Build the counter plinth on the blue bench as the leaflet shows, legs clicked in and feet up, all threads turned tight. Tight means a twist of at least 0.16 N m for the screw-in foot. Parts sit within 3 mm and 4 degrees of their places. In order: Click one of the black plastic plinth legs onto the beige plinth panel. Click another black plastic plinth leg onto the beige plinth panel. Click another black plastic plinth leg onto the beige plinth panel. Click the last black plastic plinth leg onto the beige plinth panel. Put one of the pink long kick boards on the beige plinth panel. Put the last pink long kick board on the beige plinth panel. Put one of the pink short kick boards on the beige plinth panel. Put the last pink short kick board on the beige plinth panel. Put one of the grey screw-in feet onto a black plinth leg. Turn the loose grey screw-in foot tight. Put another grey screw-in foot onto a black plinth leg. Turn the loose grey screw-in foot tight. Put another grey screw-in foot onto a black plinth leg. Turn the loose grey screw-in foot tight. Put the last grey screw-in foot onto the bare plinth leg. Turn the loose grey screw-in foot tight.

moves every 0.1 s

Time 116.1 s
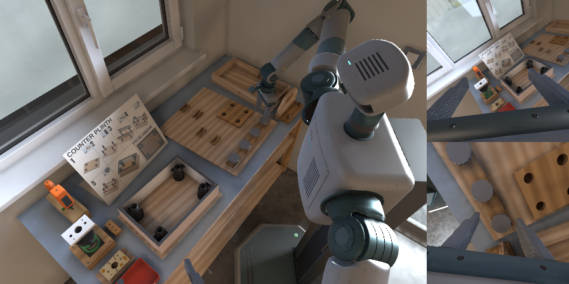C552 R564778514500600499469501595078e622650528 L470665294459541582591521535128e546704217

R519515515
hold
hold
R502500501
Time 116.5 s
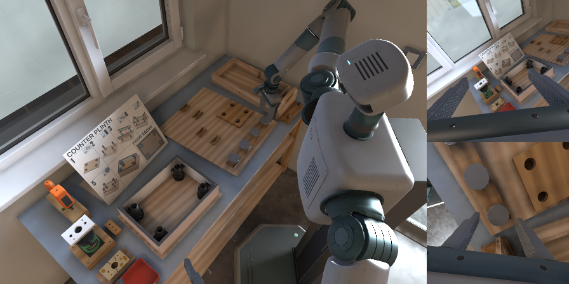C552 R569781517500600500468500595078e622649528 L470665295459541582591521535128e546704217

R501500500
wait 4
R500499499
hold
hold
hold
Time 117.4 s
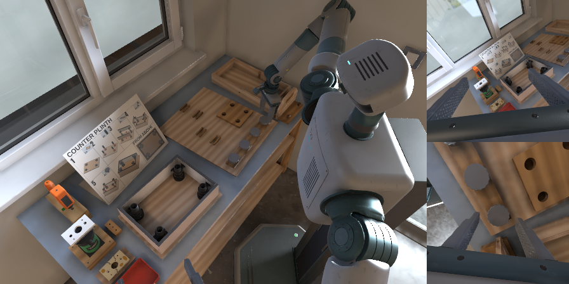C552 R568782517500600500468500595078e622649528 L470665295459541582591521535128e546704217

R501505500
R501512500
R500519500
R499522500
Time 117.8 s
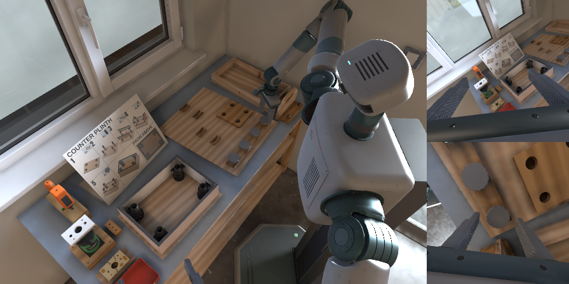C552 R568785517500600500468500595078e620651529 L470665294459541582591521535128e546704217

R500521500
R500517500
hold
hold
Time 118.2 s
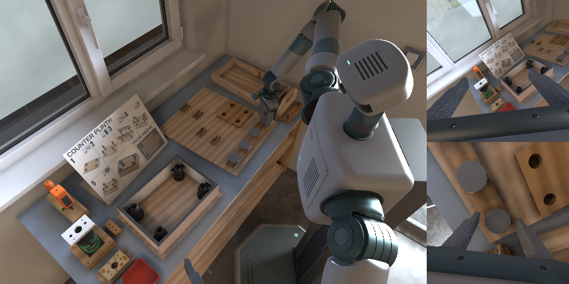C552 R568791517500600500468500595078e615654531 L470665295459541582591521535128e546704217

hold
R501500500
R501500500500500500460
R501500500500500500460
R501499500500500500460
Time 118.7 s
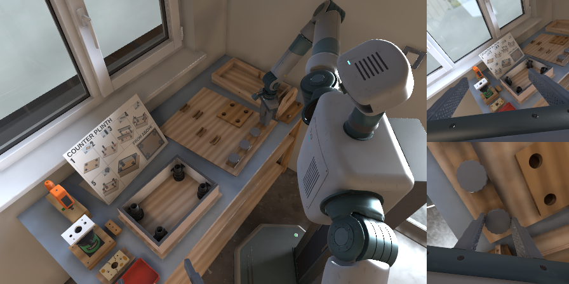C552 R568791518500600500468500595054e615654531 L470665295459541582591521535128e546704217

R501499500500500500490
R501499500500500500490
R501499500500500500490
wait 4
R501492499
R501483499e515495495
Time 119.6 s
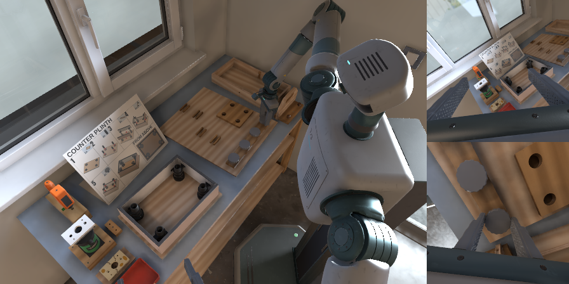C552 R568790518500600500468500595054e615654531 L470665295459541582591521535128e546704217

R500467498
R497454496500498500500
R487442488500493500500
R474437478500486500500
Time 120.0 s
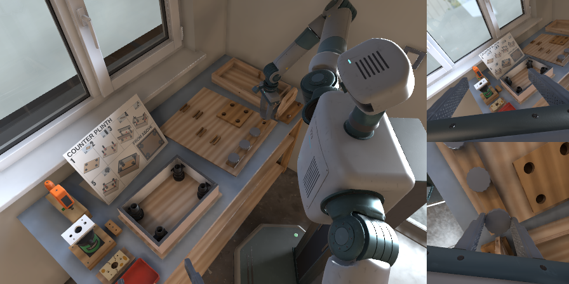C552 R567779517500600500467500594054e623648528 L470665295459541582591521535128e546704217

R459444466500477500500e494495501
R448456457500469500500
R440471451500463500500
R437482448500460500500
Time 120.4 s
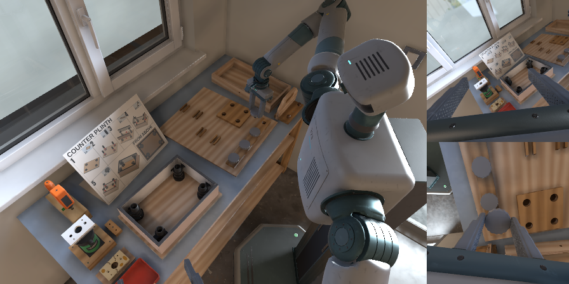C552 R553763505500600500442500581054e618648529 L470665294459541582591521535128e546704217

R437491447500458500500
R437495446499458500500
R438497445499458500500
R438498444499458501500
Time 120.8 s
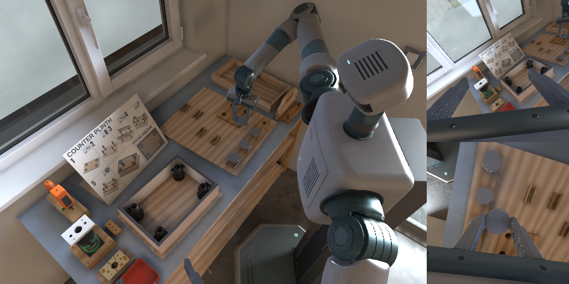C552 R531761487501600500410501543054e594658535 L470665295459541582591521535128e546704217

R439499443500458501500
R439499443500458501500e407530490
R440499442500458501500e406528482
R441498442500458501500e408523476
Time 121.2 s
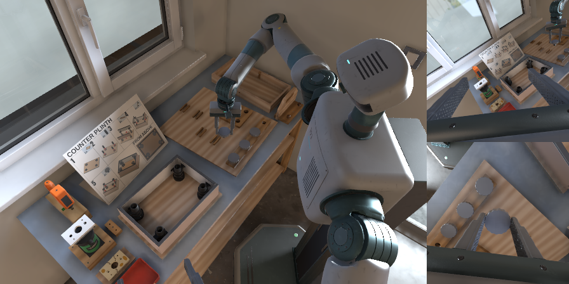C552 R511761469500600500400500498054e566668533 L470665295459541582591521535128e546704217

R442499440500458501500e410521470
R443499440500458501500
R444499439500458501500
R445498438500458500500
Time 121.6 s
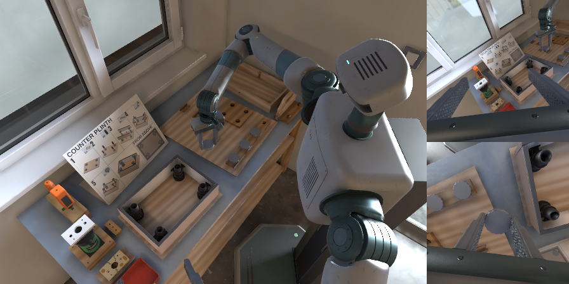C552 R493761451500600500411500454054e539674523 L470665294459541582591521535128e546704217

R445498437500457500500
R446498437500457500500
R447498436500458501500e433502444
R448499436500458501500
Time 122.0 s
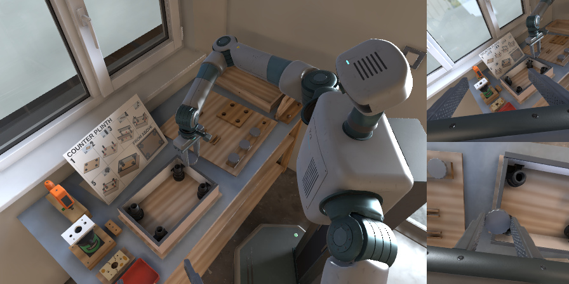C552 R476761431501600500441501420054e516677508 L470665294459541582591521535128e546704217

R449499435500458501500
R449499435499458501500
R449499433499460501500
R449498433499464501500
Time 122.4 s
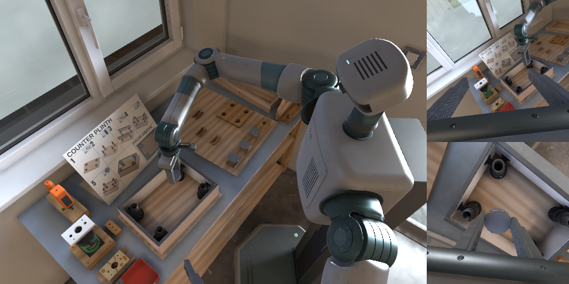C552 R460761411501600500481500402054e498677488 L470665294459541582591521535128e546704217

R451499434500471501500
R454501438500479501500
R464503450
R474505464499494502500
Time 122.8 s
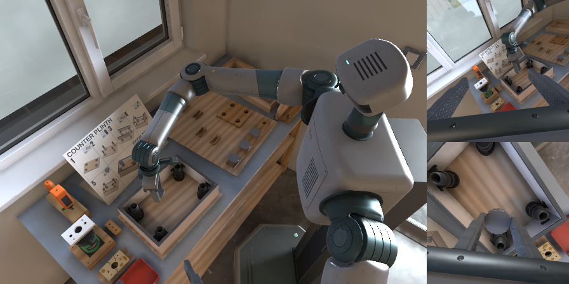C552 R446762392501600501504501400054e487677466 L470666294459541582591521535128e546704217

R485504480
hold
hold
hold
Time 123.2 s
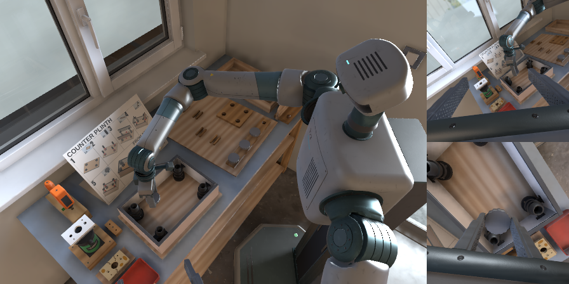C552 R443763388499600500505500400054e485678461 L470665294459541582591521535128e546703217

R501500500500500500500
hold
R500499501
R493499501
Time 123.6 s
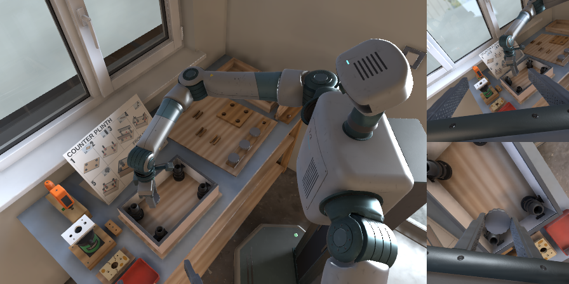C552 R443763388499600500505500400054e485679461 L470665294459541582591521535128e546704217

R485499500
R473500499
R464501498500500500500
R458501498
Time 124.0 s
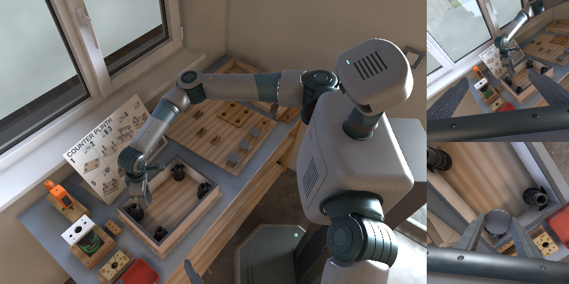C552 R434764387500600500505500400054e484679456 L470665294459541582591521535128e546704217

R458502498500500500500
R464506499
R474511500
R485513500
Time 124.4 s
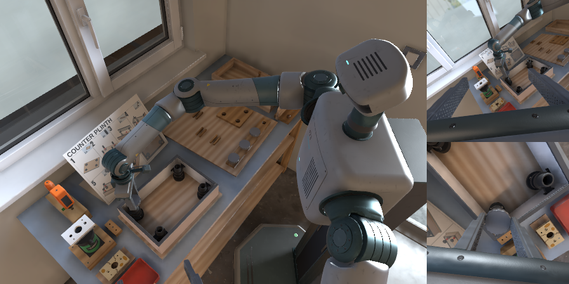C552 R424765387501600500505500400054e482680447 L470666294459541582591521535128e546704217

R492513501
R497511501
R500510501500504500500
R501507500500523500500
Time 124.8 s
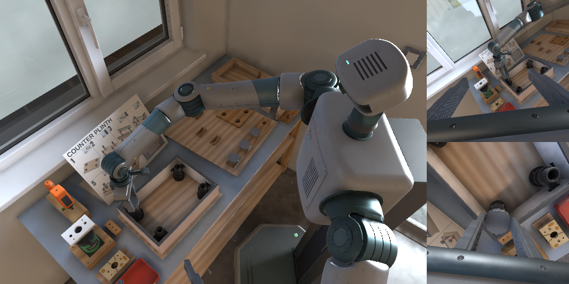C552 R422770387500600500503500400054e482682444 L470665294459541582591521535128e546703217

R501504500500545500500
R501501500500563500500
R501501500501571500500
R501501500501575500500
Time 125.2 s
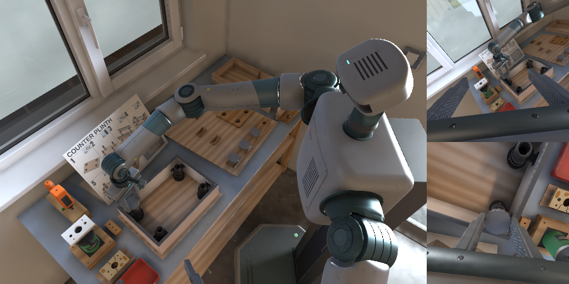C552 R421770387500600500444500417054e482683444 L470665294459541582591521535128e546704217

R501501501501576500500
R501501501501576500500
R501501501500576500500
R501501501500577500500
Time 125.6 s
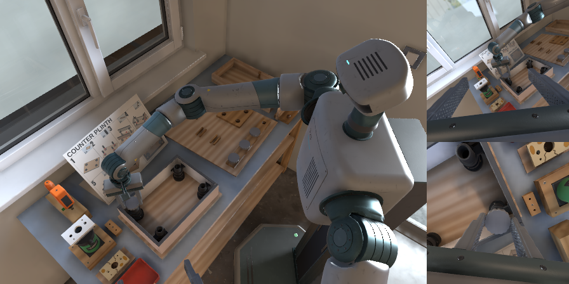C552 R421771386500600500401500484054e482685444 L470665294459541582591521535128e546704217

R502501501500577500500
R502501501500577500500
R502501502500577499500
R502501502500576499500
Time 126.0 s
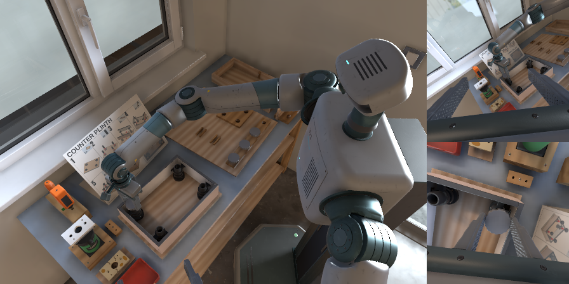C552 R421771387500600500421500561054e483686444 L470665294459541582591521535128e546704217

R502501502500576499500
R503501501500576500500
R503501501500577500500
R503501501500577500500
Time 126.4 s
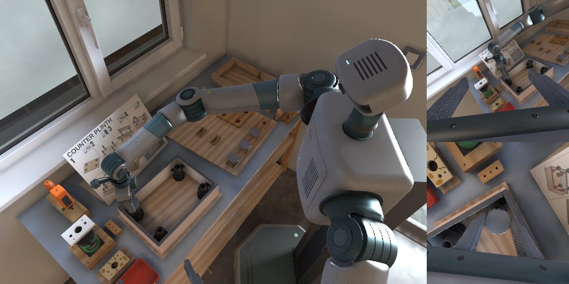C552 R421771387500600500490500600054e483688444 L470665294459541582591521535128e546704217

R503501501500577499500
R503501501500577500500
R503501501500576500500
R503501501500576500500
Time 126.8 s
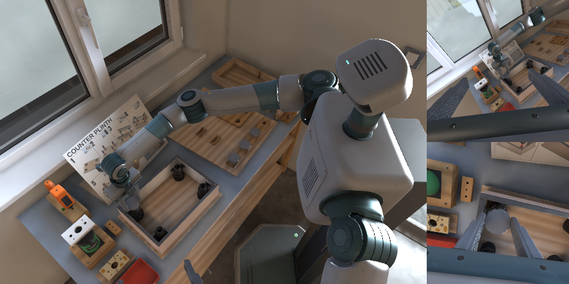C552 R421771387500600500566500575054e484690443 L470665294459541582591521535128e546704217

R503501501500576500500
R503501500500577500500
R503501500500573500500
R503501500500554500500
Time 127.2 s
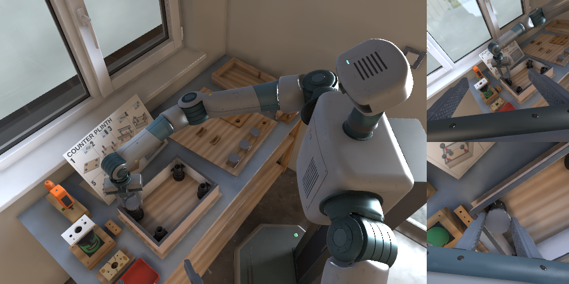C552 R421771387500600500600500505054e485692443 L470665294459541582591521535128e546704217

R503501500500532500500
hold
hold
hold
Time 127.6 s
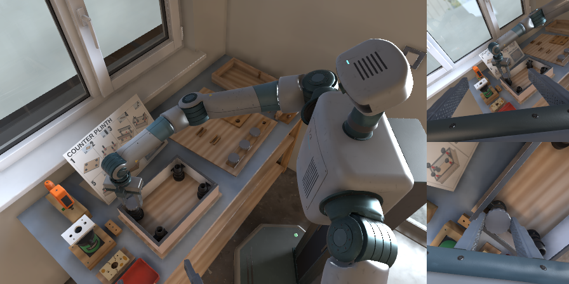C552 R421771387500600500599500486054e485693443 L470665294459541582591521535128e546704217

hold
R501499501
hold
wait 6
R501499501500500500518
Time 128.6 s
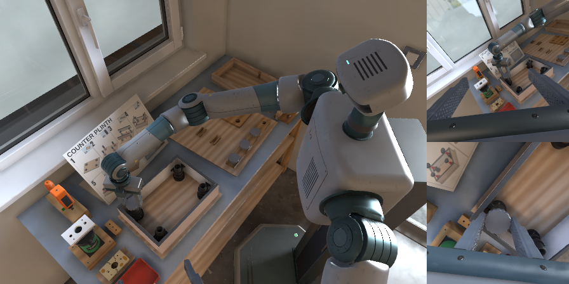C552 R421771387501600500599499486057e485693443 L470665294459541582591521535128e546704217

hold
hold
R502499501500485500500
R502500500500462500500
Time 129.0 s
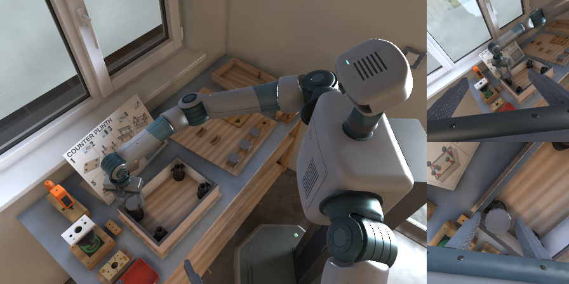C552 R421771387501600500600499493072e485693443 L470665294459541582591521535128e546704217

R502501500499440500500
R501500500499428500500
R501500500499423500500
R501499500499421500500
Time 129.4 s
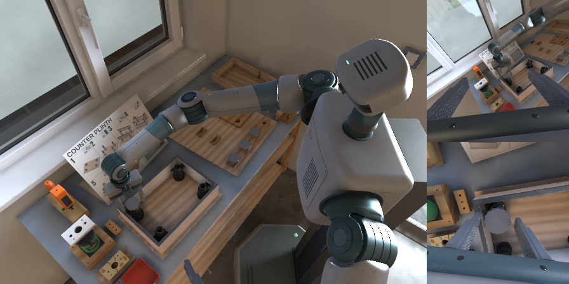C552 R421772387501600500578499562072e484691443 L470665294459541582591521535128e546704217

R501499500500420500500
R501498500499420500500
R501499500500420500500
R501498501499421500500
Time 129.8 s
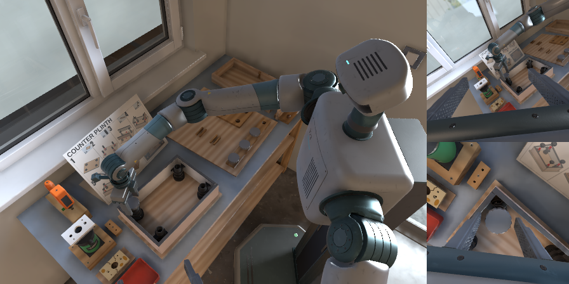C552 R421772387501600501504499600072e484689443 L470665294459541582591521535128e546704217

R501499501499421500500
R501498501499420500500
R502499501499420500500
R502499500499420500500
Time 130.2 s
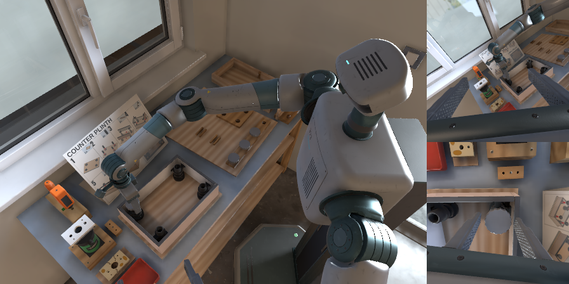C552 R421771387501600500435500576072e483687443 L470665294459541582591521535128e546704217

R502499500500420500500
R502499500500420500500
R502498500500420500500
R502498501499421500500
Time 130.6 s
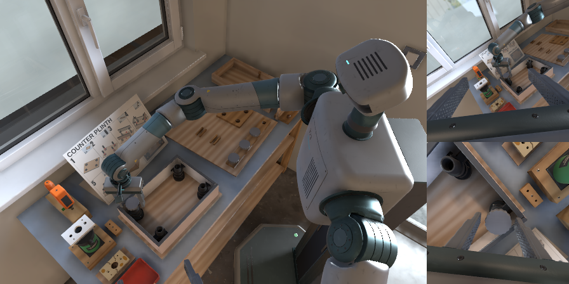C552 R421771386500600500401500489072e483685443 L470665294459541582591521535128e546704217

R502499502499421500500
R502499502499421500500
R502499502500420500500
R502499502500420500479
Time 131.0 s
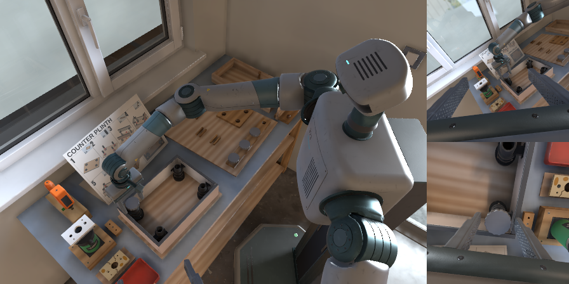C552 R422771387500600500443500418072e482684444 L470665294459541582591521535128e546704217

R501498501500435500500
R501498501500458500500
hold
hold
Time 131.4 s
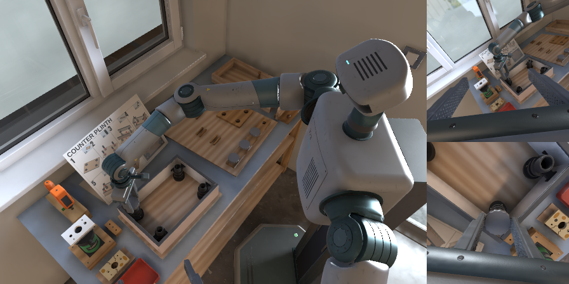C552 R422771387500600500486500401054e482683444 L470665294459541582591521535128e546704217

R501499501500513500495
R501499500500538500500
R501499500500560500500
R501499500500573500500
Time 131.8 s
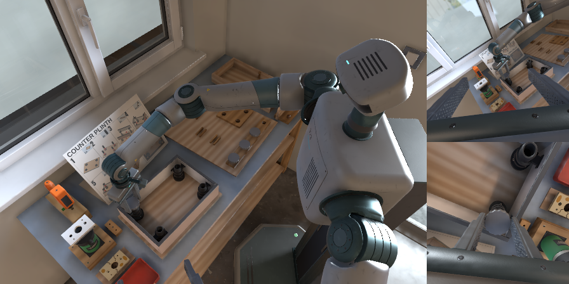C552 R422771387500600500449500414054e482683444 L470665294459541582591521535128e546704217

R501499501500577500500
R501499501500579500500
R501499501500579500500
R501499502501580500500
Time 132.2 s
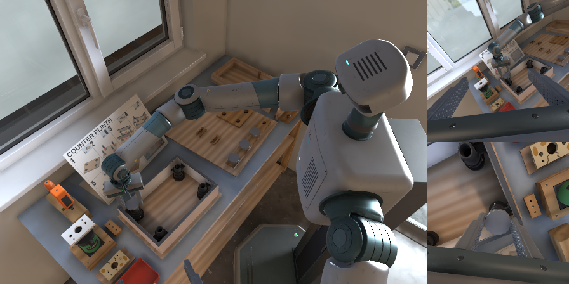C552 R421772386500600500402500480054e482685443 L470665294459541582591521535128e546704217

R501499502501580500500
R501499502501580500500
R502499502501580500500
R502499502500580500500
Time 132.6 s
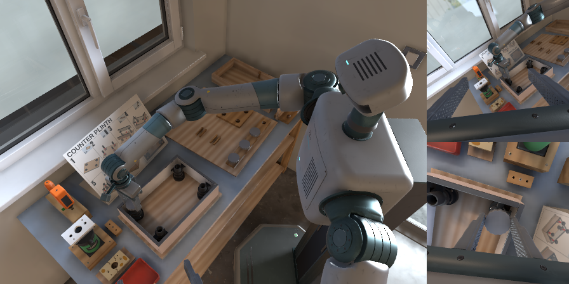C552 R421772386500600500421500562054e483686443 L470665294459541582591521535128e546703217

R503499502500580500500
R503499502500580500500
R503499502500579500500
R503499502500579500500
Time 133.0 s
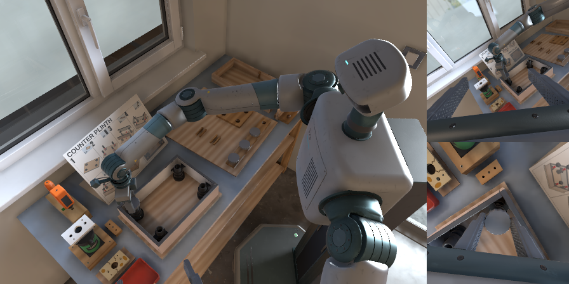C552 R421772387500600500495500600054e483688444 L470665294459541582591521535128e546704217

R504499501500579499500
R504499501500580499500
R504499501500580499500
R504499500500580499500
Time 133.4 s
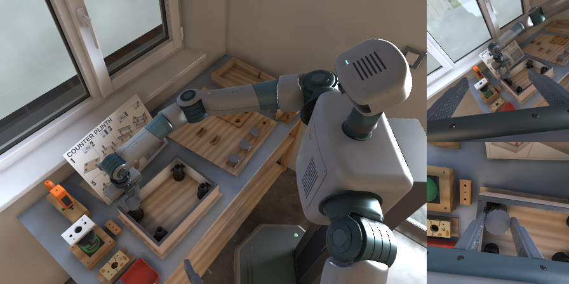C552 R421772387500600500572500569054e484690444 L470665294459541582591521535128e546704217

R504499500500580499500
R504499500500579499500
R504499500500565499500
R503499499500542499500
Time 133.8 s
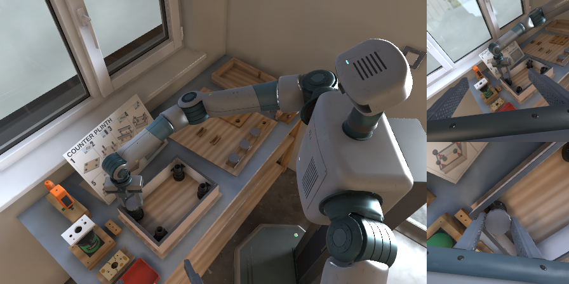C552 R421772387500600500600500497054e485692444 L470665294459541582591521535128e546704217

hold
hold
hold
hold
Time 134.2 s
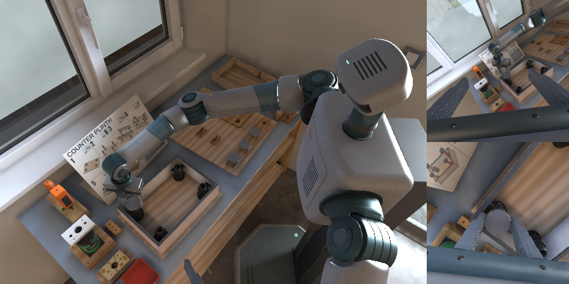C552 R421772387500600500599500486054e485693443 L470665294459541582591521535128e546704217

R502499499500499500518
hold
hold
R502499501500500499500
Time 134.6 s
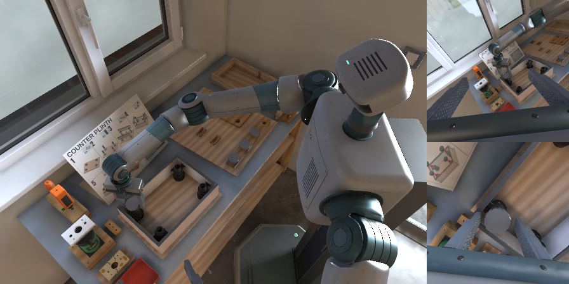C552 R421772387500600500599500486072e485693443 L470665294459541582591521535128e546704217

hold
R501499502500485500500
R501499501500462500500
R501499501500440500500
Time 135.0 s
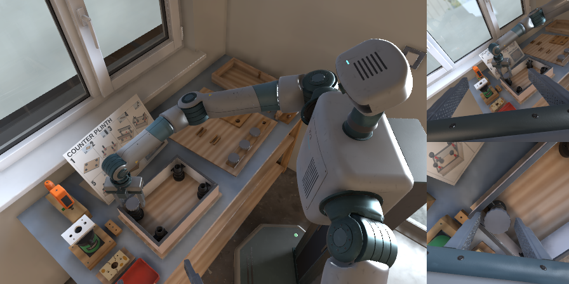C552 R421772387500600500600500507072e485692443 L470665294459541582591521535128e546704217

R501498501499428500500
R501498500499423500500
R500498501499421500500
R501499500500420500500
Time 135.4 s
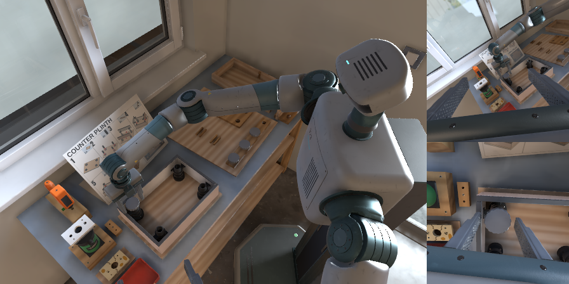C552 R421772387501600500563499577072e484690443 L470665294459541582591521535128e546704217

R501499500500420500500
R501499500499420500500
R501499500499420500500
R501499501499420500500
